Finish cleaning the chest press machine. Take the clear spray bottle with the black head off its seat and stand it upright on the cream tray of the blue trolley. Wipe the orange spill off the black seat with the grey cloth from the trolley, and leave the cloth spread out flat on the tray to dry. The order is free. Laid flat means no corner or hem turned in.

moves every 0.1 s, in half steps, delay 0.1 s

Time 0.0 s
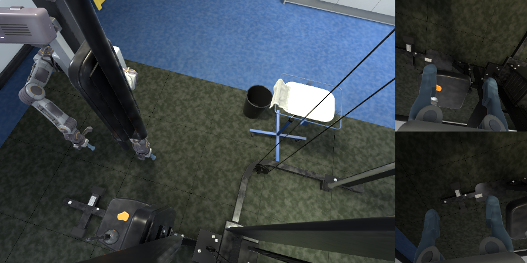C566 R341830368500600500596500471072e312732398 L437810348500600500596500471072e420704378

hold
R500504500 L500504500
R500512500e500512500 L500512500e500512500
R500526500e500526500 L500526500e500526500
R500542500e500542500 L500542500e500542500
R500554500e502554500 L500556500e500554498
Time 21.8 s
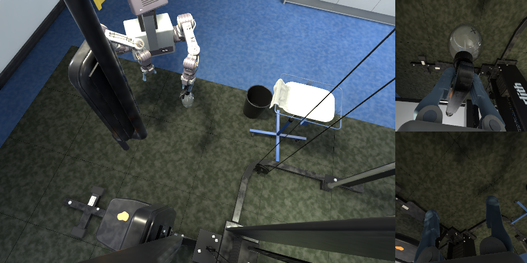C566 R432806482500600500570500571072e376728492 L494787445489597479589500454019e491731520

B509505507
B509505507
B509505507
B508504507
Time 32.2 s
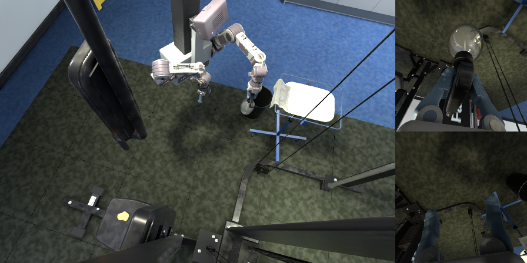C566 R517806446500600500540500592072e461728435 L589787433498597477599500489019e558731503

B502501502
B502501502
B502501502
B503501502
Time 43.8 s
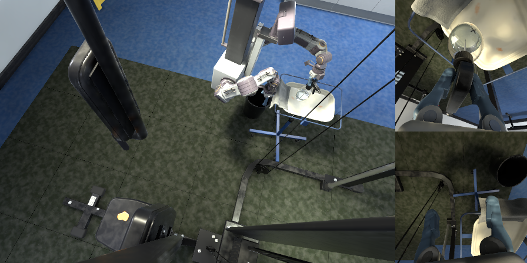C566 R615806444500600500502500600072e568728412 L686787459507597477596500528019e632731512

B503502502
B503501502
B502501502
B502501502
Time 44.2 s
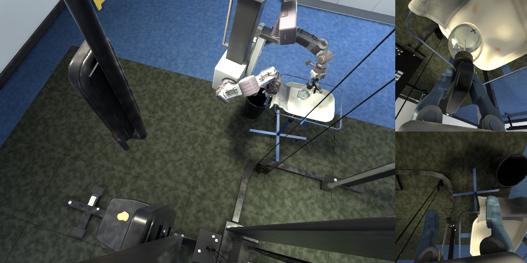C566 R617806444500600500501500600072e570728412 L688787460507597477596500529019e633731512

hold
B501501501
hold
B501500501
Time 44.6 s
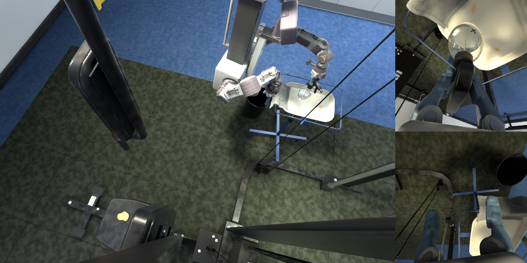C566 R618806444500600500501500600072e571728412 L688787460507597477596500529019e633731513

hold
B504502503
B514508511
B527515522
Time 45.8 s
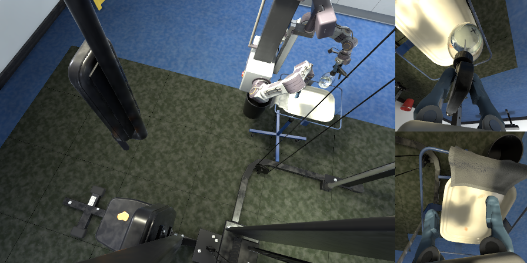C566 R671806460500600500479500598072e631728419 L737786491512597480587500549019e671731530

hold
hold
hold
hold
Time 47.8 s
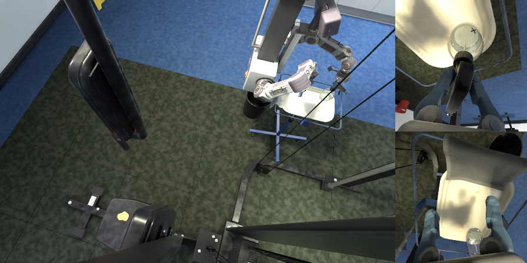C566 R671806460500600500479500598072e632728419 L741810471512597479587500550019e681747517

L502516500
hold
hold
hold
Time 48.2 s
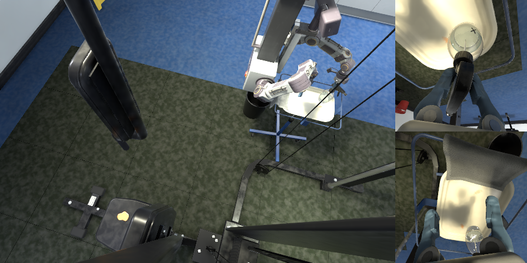C566 R671806460500600500479500598072e632728419 L741813471512597479587500549019e682747517

L500502500500500500531
hold
hold
hold
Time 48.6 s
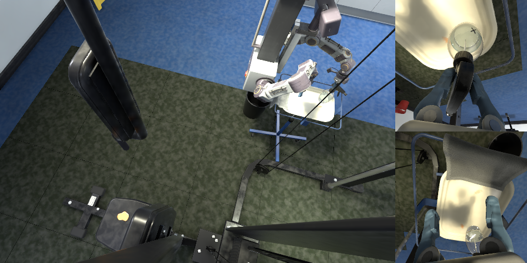C566 R671806460500600500479500598072e632728419 L741813471511597479587500549022e682748517

hold
hold
L500500500
hold
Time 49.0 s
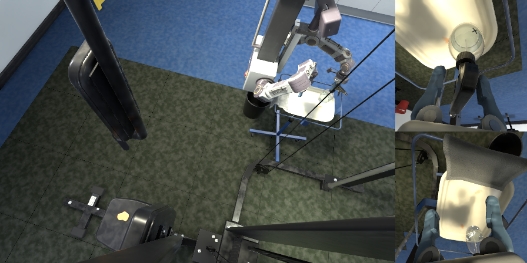C566 R671806460500600500479500598072e632728419 L741813471512597479587500549050e682748517

R500502500500500500468 L498496502
R498506498500498500500 L494474506
R496514496500494502500 L487448511
R494520494500492502500 L475428518
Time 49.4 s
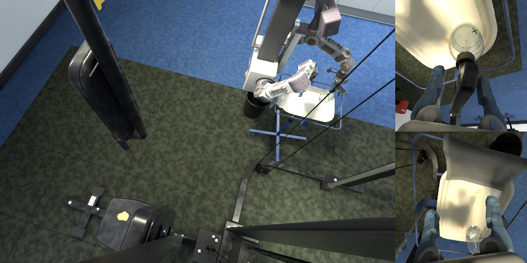C566 R671807460500600500478500598068e633728419 L741810472512597479587500550050e681745518

R492526494498490502500 L459424522502500500500
R492532492498488502500 L432434528506500504500
R490538493498486504500 L402452534510500505500
R489540491498486504500 L380474539513500509500
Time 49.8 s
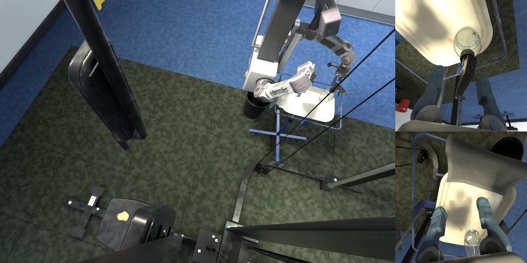C566 R670812459498600499472500596040e635729418 L731799476511598481587499550050e671735520

R489542489498484504500 L368494542515500509490e399440516
R489540491498484504500 L366518544517500511500e407450524
R487542491498484504500 L368540544517500511500e424460529
R489542491498484504500 L376564541517500511500e450472529
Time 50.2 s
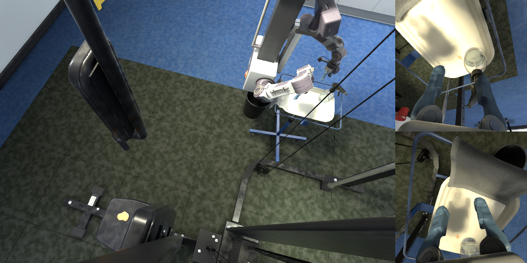C566 R668819457496600498463500593040e638731419 L710800483507599489587500550040e656726523

R489542489498484504500 L384582539519500511500e473482526
R489540489498486504500 L392594539519500511500e499492524
R489536491498486504500 L398598538519500511500e519498519
R492532492498488502500 L400598536517500511500e537506516
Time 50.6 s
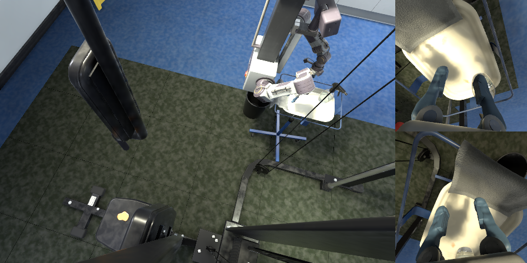C566 R666825456494600497456500590040e642733419 L694812488502600497587500550040e653724527

R492528494498490502500 L404596536515500509500e551514509
R494522494498492502500 L418582531512500507500e552518503
R496516496500494502500 L435562524510500505500e546518499
R498510496 L459538514e532514496
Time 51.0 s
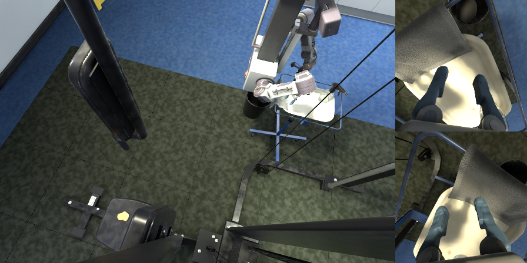C566 R665829455493600496451500587040e644734420 L680827493497600505586500550040e661727528

R500506498500498500500
hold
hold
hold
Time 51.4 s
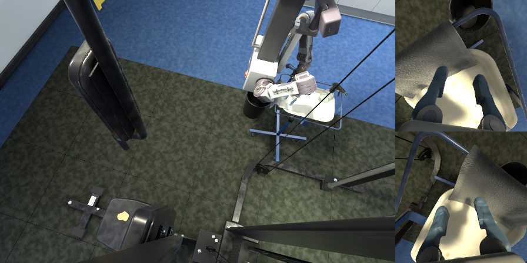C566 R665830455492600496450500587040e645735420 L676830495496600507586500550040e663727528

R506524502506500504500 L506522500495500512500
R512546505514502507500 L512544497487500525500
R518562507519504511500 L518562499482498533500
R518562505519504511500 L520566499480498533500
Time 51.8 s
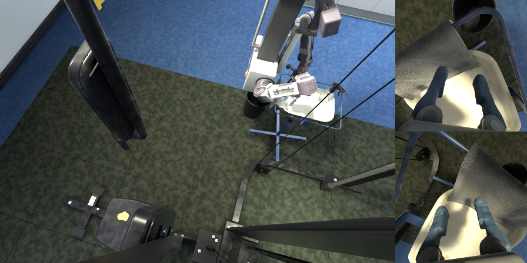C566 R666836455489599501451493587040e649739418 L677836494485599502586511550040e671732529

R512554503 L514558501485498525500
R506544502 L506548502
R502536500 L502538502
R502532500 L502534500498500500500
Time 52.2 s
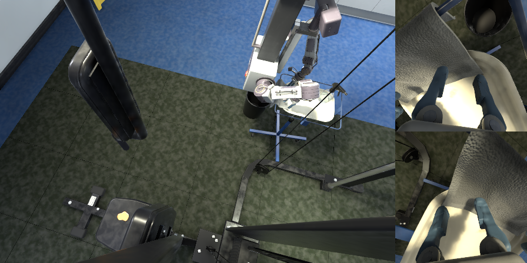C566 R668843456486599507452487587040e654745417 L679844494475597496583524550040e681739529

R508526500500500494500 L510528499496500494500
R520520501495500486500 L520522499495500488500
R526516500491498479500 L526516498497500480500
R530514500486498475500 L528514500498500474500
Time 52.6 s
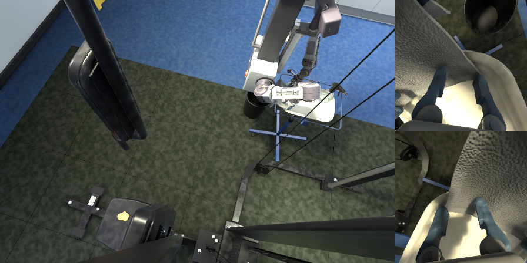C566 R670848456490599505452490587040e657747419 L681848494478597494584522549040e682741527

R530514500486500473500 L530512498502500466500
R530512498486500475500 L532510498504500460500
R532510498491500477500 L532508498505500458500
R530508498495500478500 L532504498506498460500e472496464
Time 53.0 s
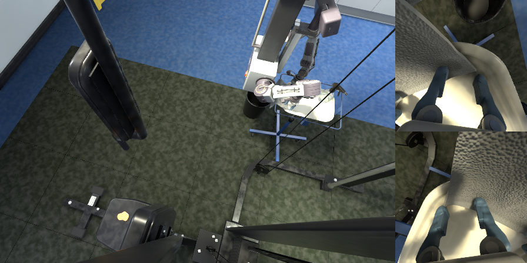C566 R675850455504600498451504587040e659747425 L686850494497600495587505549040e678740522

R522506499 L522502499502498470500e485500477
R512502499
hold
hold
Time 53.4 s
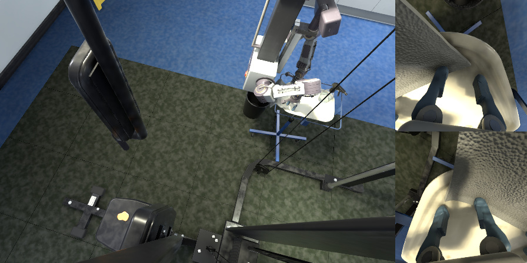C566 R678851455512599496451509587040e659747426 L689851494513599497586491550040e676740519

hold
hold
hold
hold
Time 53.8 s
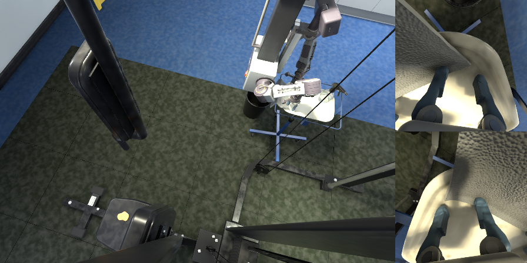C566 R678851455512599496451509587040e659747426 L689851494513599497586491550040e676740519

hold
hold
hold
hold
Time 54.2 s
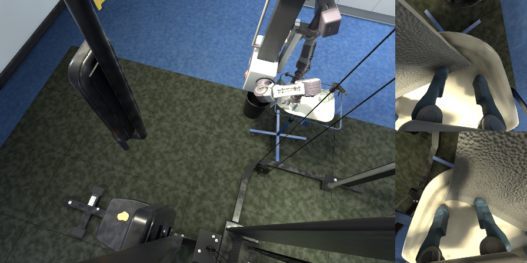C566 R678851455512599496451509587040e659747426 L689851494513599497586491550040e676740519

hold
hold
hold
R498482500 L498482500502500502500
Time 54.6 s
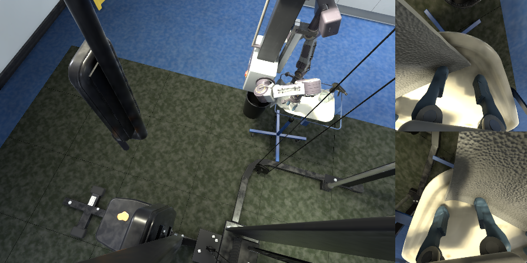C566 R678851455512599496451509587040e659747426 L689851494513599497586491550040e676740519

R494466500500500502500e479480487 L494464500500500504500
R488462503507498512500 L486460501499500516500
R482472505513498523500 L476470501498498530500
R478482507518496533500 L470482502499496542500
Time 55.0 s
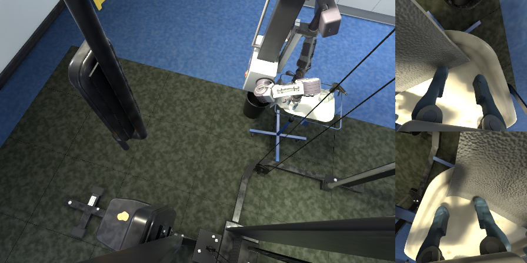C566 R677846455509600498451506587040e656745422 L688846494508600497586495550040e675737524

R476490507518496537500 L470488502497496546500
R474498508518496535500 L470496502497496544500
R476506507516496529500 L474502502496498540500
R484516505509498519500 L480514501498498528500
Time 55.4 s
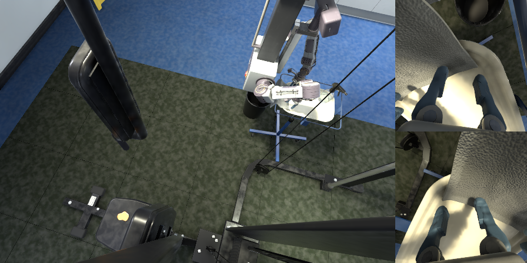C566 R673845457489599508450488585040e656747417 L683844494484599495584516552040e681739530

R492524502 L490522501
R500526500498500500500 L498528500500500502500
R506524500494500492500 L508528500500500492500
R516522497489498481500 L516526497499500484500
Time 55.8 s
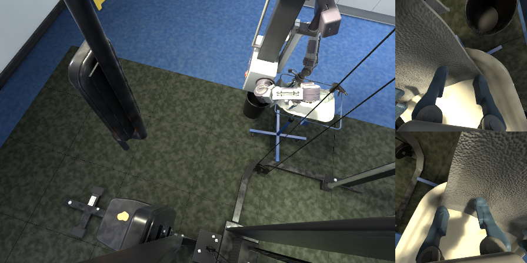C566 R672849457485598510450484585040e658750418 L682848494476597494582523552040e684742530

R524518495482498473500 L522522497499500476500
R530516494480498467500 L526516496502500468500
R532512496482500467500 L528510496506500460500
R532508496492500472500 L530508494504500460500
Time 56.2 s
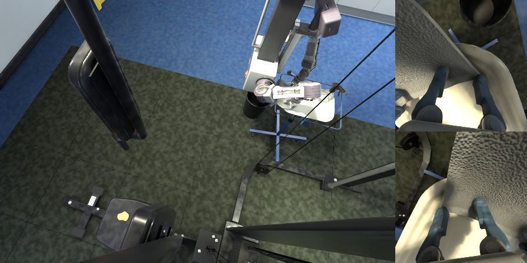C566 R676851457498600501448498585040e660749424 L685851494489599495584512552040e682742525

R530504494501500480500 L532506494502500462500
R524504495505500488500 L526504494498500474500
hold
L508502500500500494500
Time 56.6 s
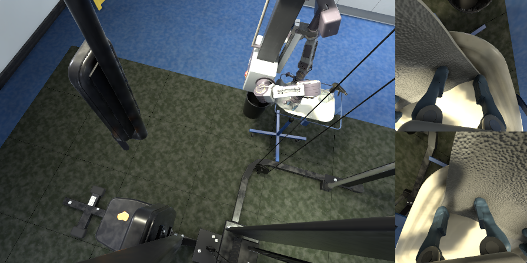C566 R680852456509600501448504585040e659749423 L689851493508600495585496553040e678741520

hold
hold
hold
hold
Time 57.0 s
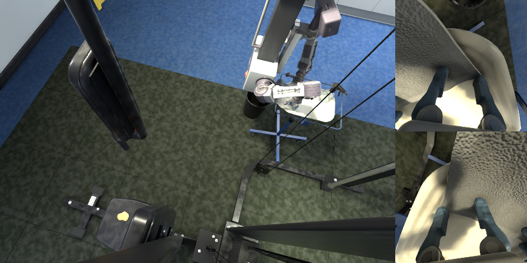C566 R681852456509600501448504585040e659749423 L690851493509599495585495552040e678741520

hold
hold
hold
hold
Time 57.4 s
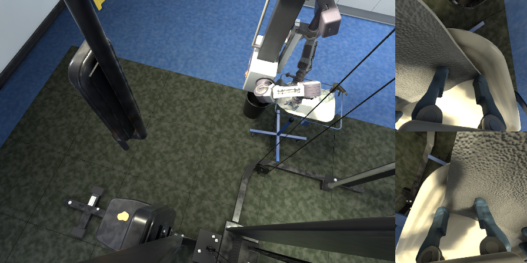C566 R681852456509600501448504585040e659749423 L690851493509599495585495552040e678741520

hold
R498508502502500502490 L498506500498500502490
R496510504506500504490 L496508498496500506490
R494510508506500504490 L492510496494500508490
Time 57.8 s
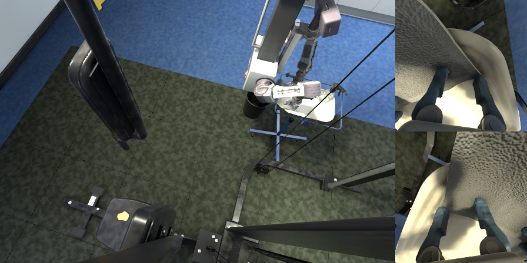C566 R680852456509600503448502585039e659749422 L689852493508600494585496552037e679741521

R493508510504500504490 L490508495496500506490
R491508513502500502490 L488508495498500504490
R491508515500500502490 L486508493500500502490
R489508515500500500490 L486506493500500502490
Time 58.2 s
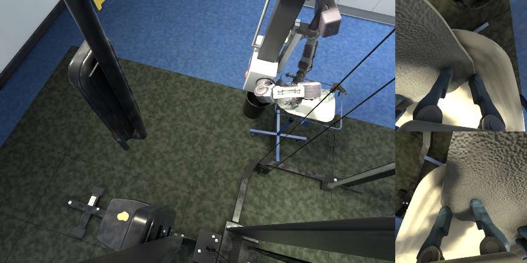C566 R680852458507600505448500585022e660750422 L688852492505600492585500552020e679742521

R491506511500500500490 L486506495500500500491
R492506508500500500492 L490506497500500500493
R494506504500500500495
L496504500
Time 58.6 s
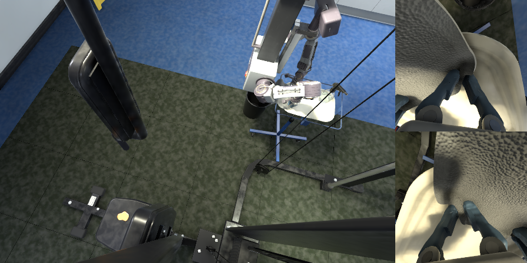C566 R679852459508600505448500585005e660750424 L687852491505600492585500552004e679742520

hold
hold
hold
R500476498498502496500 L502476500500502496500
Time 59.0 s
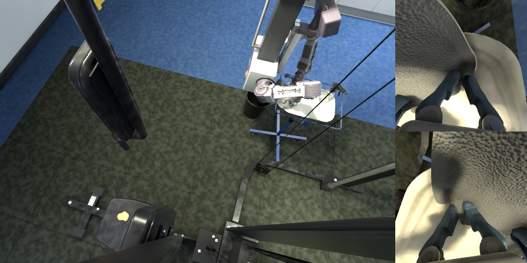C566 R679852459508600505448500585005e660750424 L686852491505600492585500552004e679742520

R502448496498504492500 L506448502498504492500
R506420494497504486500e455446487 L512420501497504488500
R510408493495506484500e445440485 L516408501497506484500
R515402491495506482500 L524402497495506482500
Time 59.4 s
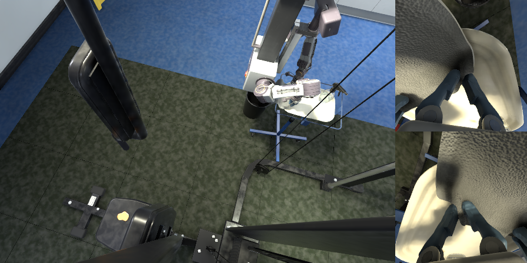C566 R679844459513599503449504586005e654742422 L688844491510599491586496551004e673734525

R521398491495506480500 L528400494495506478500
R533392486492504470500 L538392492492504472500e441452558
R545384483490502463500 L547384487490502465500e456462565
R555380481487500457500 L557380485489500457500e474474570
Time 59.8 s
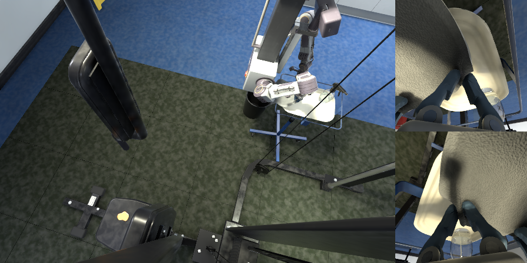C566 R683827457526597499453513587005e643733421 L693827490522597487586487549004e664726534

R563376480485500455500 L563376482487498453500e488486567
R567376480485500453500e440470502 L567376480487498451500e500494560
R567374478485500451500e455482493 L567374480487498451500e507500552
R567374478485500451500e471492484 L567374480487498451500e512504541
